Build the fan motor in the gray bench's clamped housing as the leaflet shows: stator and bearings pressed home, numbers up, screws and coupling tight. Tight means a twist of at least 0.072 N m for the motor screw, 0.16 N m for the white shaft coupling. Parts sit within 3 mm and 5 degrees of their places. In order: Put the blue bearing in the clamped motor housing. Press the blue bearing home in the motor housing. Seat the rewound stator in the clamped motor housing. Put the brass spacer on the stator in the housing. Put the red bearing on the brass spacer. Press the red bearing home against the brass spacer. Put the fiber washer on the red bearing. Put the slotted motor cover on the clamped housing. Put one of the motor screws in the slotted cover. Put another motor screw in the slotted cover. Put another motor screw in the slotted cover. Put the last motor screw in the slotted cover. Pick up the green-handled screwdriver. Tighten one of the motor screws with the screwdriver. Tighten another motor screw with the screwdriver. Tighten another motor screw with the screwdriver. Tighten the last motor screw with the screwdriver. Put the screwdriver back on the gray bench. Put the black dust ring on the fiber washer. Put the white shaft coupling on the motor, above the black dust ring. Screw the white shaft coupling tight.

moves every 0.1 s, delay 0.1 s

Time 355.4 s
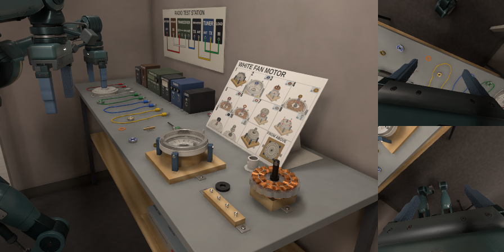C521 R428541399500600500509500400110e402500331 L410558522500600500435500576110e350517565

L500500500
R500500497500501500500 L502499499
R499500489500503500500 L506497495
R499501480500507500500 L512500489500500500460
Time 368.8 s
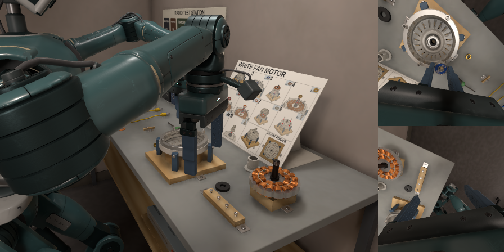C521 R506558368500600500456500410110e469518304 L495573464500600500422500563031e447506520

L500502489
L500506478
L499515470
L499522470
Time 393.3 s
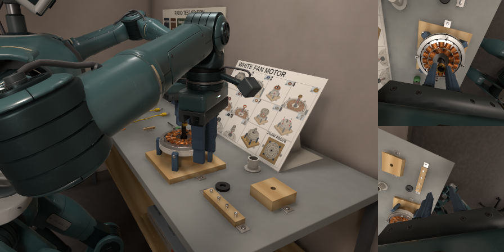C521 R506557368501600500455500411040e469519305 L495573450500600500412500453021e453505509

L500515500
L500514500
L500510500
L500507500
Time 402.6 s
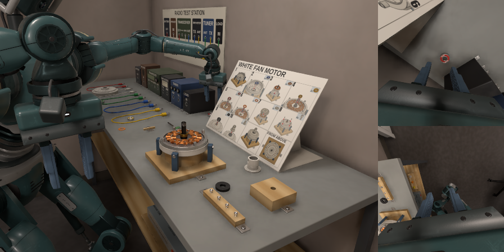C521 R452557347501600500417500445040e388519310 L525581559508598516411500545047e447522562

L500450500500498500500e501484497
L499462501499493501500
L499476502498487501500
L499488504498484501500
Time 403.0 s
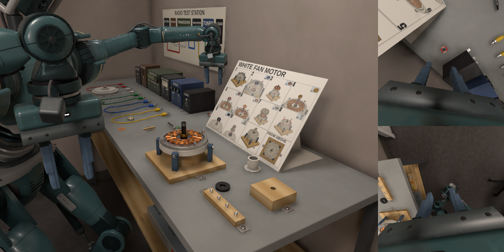C521 R452558347501600500417500445040e388519310 L525564559506599515406500535047e447516561

L498497505498484501500
L498504505497484501500
L499510504497485501500
L499513502497485500500
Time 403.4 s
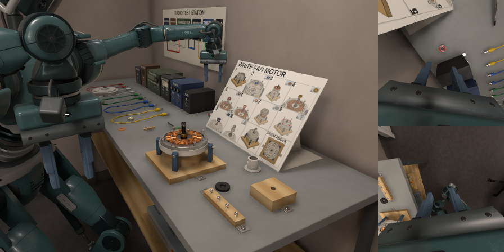C521 R452557347501600500417501445040e388519310 L524565561501599511401500512047e449517560

L499512501497485500500
L499512501497484500500
L500512501497484500500
L499513501498485499500
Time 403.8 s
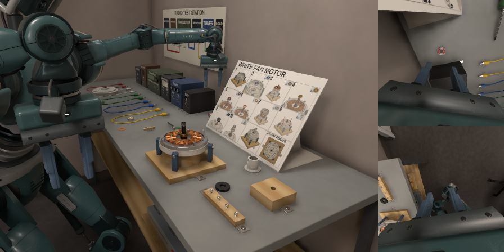C521 R452557347501600500417501445040e388519310 L524570562499600507401500489047e449518560

L499513501498485499500
L500513500497484499500
L500515500497484499500
L500517500497485499500
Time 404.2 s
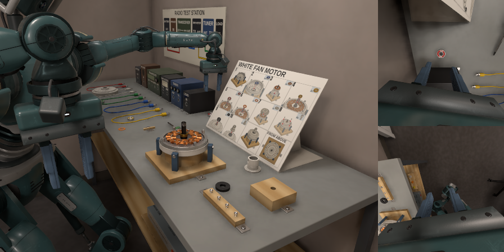C521 R452558347501600500417500445040e388519310 L523576562499600503406500466047e449521561

L500521500497486499500
L500530501498490499500
L499539502499495500500e501509500
L499538501e503506498
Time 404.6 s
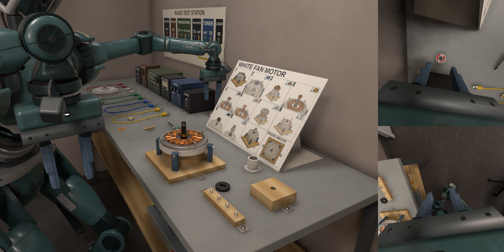C521 R452557347501600500417501445040e388519310 L523589563500600500412500452047e449524561

L500527500e503505498
L500514500
hold
hold
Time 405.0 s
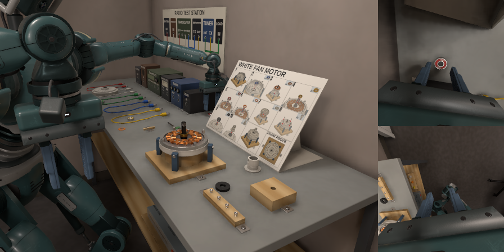C521 R452557347501600500417500445040e388519310 L523596563500600500412500452047e450526561

hold
L500509500
L500518501
L500519501
L500513500
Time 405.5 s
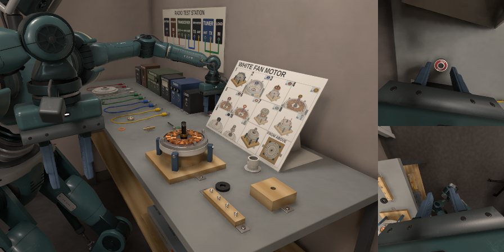C521 R452557347501600500417500445040e388519310 L523601563500600500412500453047e451528560

L500507500
hold
hold
L500499500500500500495
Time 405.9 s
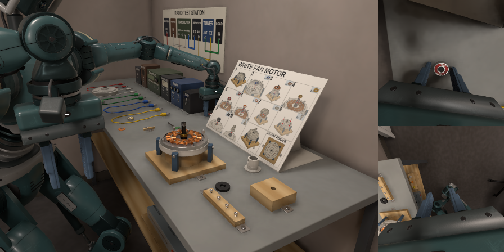C521 R452557347501600500417500445040e388519310 L523604563500600500412500453047e451528560

hold
L500500500500500500495
hold
L500500500500500500495
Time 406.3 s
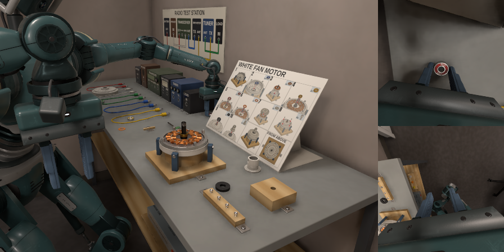C521 R452557347501600500417500445040e388519310 L523604563500600500412500453037e451528560

hold
L500500500500500500495
hold
L500500500500500500495
L500500500500500500504
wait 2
L500496500
L500490500
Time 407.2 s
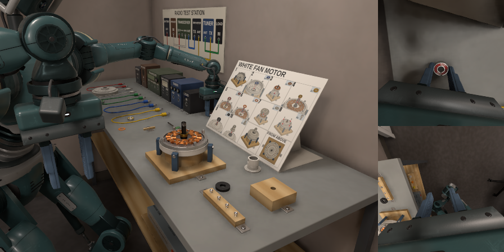C521 R452557347501600500417500445040e388519310 L523604563500600500412500453033e451528560

L500477499
L499464498
L499453497501500500500
L499447496
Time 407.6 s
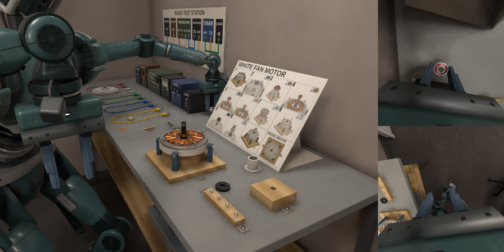C521 R452557347501600500417500445040e388519310 L523592562500600500412500453033e449524562

L498445493
L496447488500500500500
L492456477e495485501
L489467465
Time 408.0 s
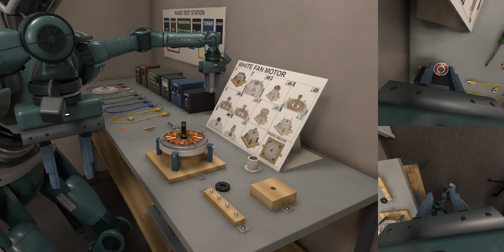C521 R452557347501600500417500445040e388519310 L522569558501600500412501452033e446518562

L486483456
L485496451
L484501448500500500500
L484502448
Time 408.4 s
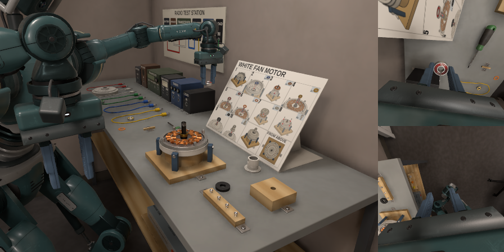C521 R452558347501600500417500445040e388519310 L516563538501600500412501453033e446517562

L484502447e509493492
L484503447e511492490
L484502447e513492488
L485502448e515490485
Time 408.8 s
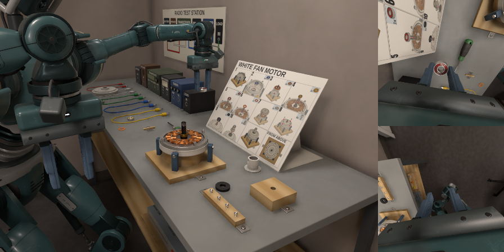C521 R452558347501600500417500445040e388519310 L510564516501600501412501453033e450514559

L485502448500500500500
L484502448
L484502448
L485502448
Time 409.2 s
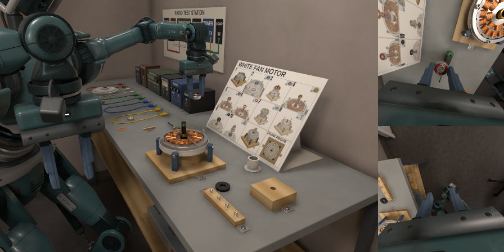C521 R452557347501600500417500445040e388519310 L503564493501600501412501453033e458510550

L485502448500500500500
L485502449e520488466
L485502449e519488463
L486501453e516490464
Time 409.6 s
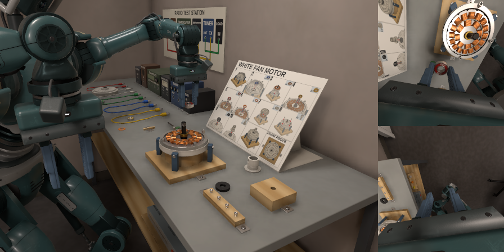C521 R452557347501600500417500445040e388519310 L497565470500600501412501453033e467505536

L489501462
L492501473
L496501486
L499500495
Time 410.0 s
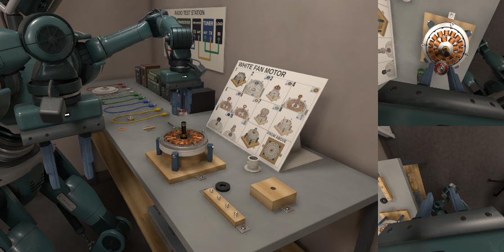C521 R452558347501600500417500445040e388519310 L492566455500600500412500453033e471503526

hold
hold
L503500494
L506501489
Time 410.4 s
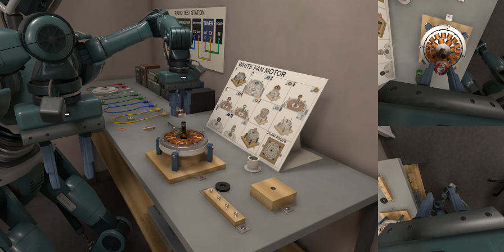C521 R452557347501600500417500445040e388519310 L493566454500600500412500453033e471503525

L507504487
L505507490
L503507495
L501506498
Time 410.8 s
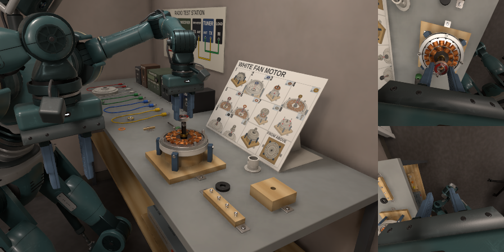C521 R452557347501600500417500445040e388519310 L495568449500600500412500453033e473504520

L500505500
L500505500
L500508500
L500511500
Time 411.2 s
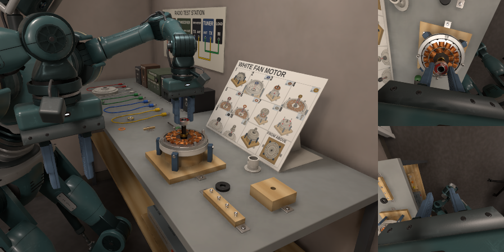C521 R452557347501600500417501445040e388519310 L495571449500600500412500453033e474506520

L500513500
L500513500
L500512500
L500510500
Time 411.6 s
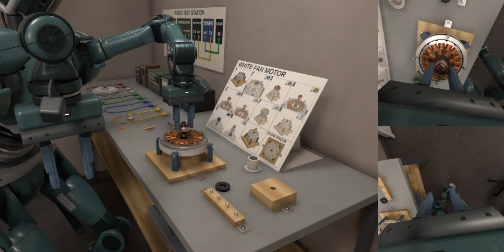C521 R452557347501600500417500445040e388519310 L495576449500600500412500453033e475508520

L500506500
hold
hold
L500500500500500500510
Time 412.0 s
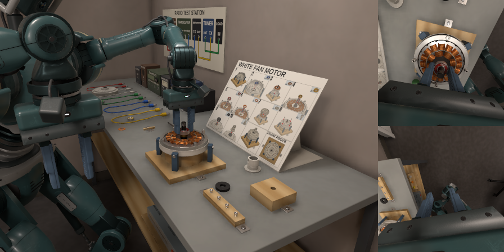C521 R452557347501600500417500445040e388519310 L495578449500600500412500453033e475509520

L500500500500500500508
hold
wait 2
L500497500
L500494500
